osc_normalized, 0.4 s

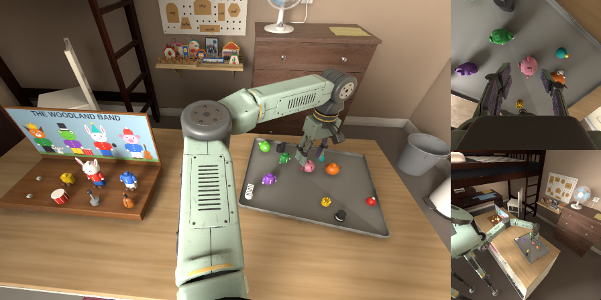R 777 -227 862, -1 0 -100, 38 -92 0, 58. Base. Head 5 42. Camera 239 7 1352, 74 6 -67, 9 -100 0

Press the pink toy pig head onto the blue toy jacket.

[0.005, -0.028, -0.006, -0.001, 0.000, -0.024, 0.04, 0.000, 0.000, 0.000, 0.000, 0.000]
